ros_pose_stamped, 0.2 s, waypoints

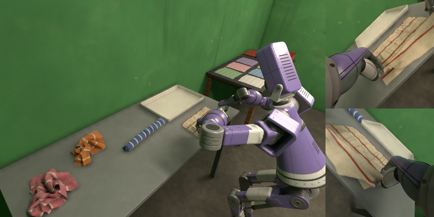R 442 -151 875, 0 0 -100, 96 26 0, 0, tips 15 38 125, 21 50 126, 4 48 126, -13 47 121. L 429 144 895, 0 0 -100, -96 26 0, 0, tips 15 -44 122, 22 -57 125, 4 -54 124, -12 -52 122. Base. Camera 20 1061 1702, 53 -64 -56, -75 -66 5
right_pose: {position: {x: 0.4423, y: -0.1511, z: 0.8747}, orientation: {x: 0.607, y: 0.795, z: 0.000, w: 0.000}}
right_gripper: {position: 0.0000}
right_thumb: {thumb_x: 0.0148, thumb_y: 0.0384, thumb_z: 0.1251}
right_index: {index_x: 0.0209, index_y: 0.0503, index_z: 0.1256}
right_middle: {middle_x: 0.0038, middle_y: 0.0479, middle_z: 0.1258}
right_ring: {ring_x: -0.0127, ring_y: 0.0468, ring_z: 0.1211}
left_pose: {position: {x: 0.4292, y: 0.1439, z: 0.8950}, orientation: {x: -0.607, y: 0.795, z: 0.000, w: 0.002}}
left_gripper: {position: 0.0000}
left_thumb: {thumb_x: 0.0154, thumb_y: -0.0437, thumb_z: 0.1218}
left_index: {index_x: 0.0217, index_y: -0.0566, index_z: 0.1247}
left_middle: {middle_x: 0.0040, middle_y: -0.0544, middle_z: 0.1236}
left_ring: {ring_x: -0.0123, ring_y: -0.0521, ring_z: 0.1215}
base: {forward: 0.0000, left: 0.0000, turn_left: 0.000}

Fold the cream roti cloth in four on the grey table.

right_pose: {position: {x: 0.4422, y: -0.1511, z: 0.8745}, orientation: {x: 0.608, y: 0.794, z: 0.000, w: 0.000}}
right_thumb: {thumb_x: 0.0171, thumb_y: 0.0590, thumb_z: 0.1167}
right_index: {index_x: 0.0196, index_y: 0.0381, index_z: 0.1209}
right_middle: {middle_x: 0.0046, middle_y: 0.0416, middle_z: 0.1225}
left_pose: {position: {x: 0.4285, y: 0.1440, z: 0.8923}, orientation: {x: -0.609, y: 0.793, z: 0.000, w: 0.002}}
left_thumb: {thumb_x: 0.0172, thumb_y: -0.0531, thumb_z: 0.1181}
left_index: {index_x: 0.0203, index_y: -0.0489, index_z: 0.1215}
left_middle: {middle_x: 0.0042, middle_y: -0.0534, middle_z: 0.1233}
left_ring: {ring_x: -0.0123, ring_y: -0.0520, ring_z: 0.1216}
base: {forward: 0.0000, left: 0.0001, turn_left: 0.000}
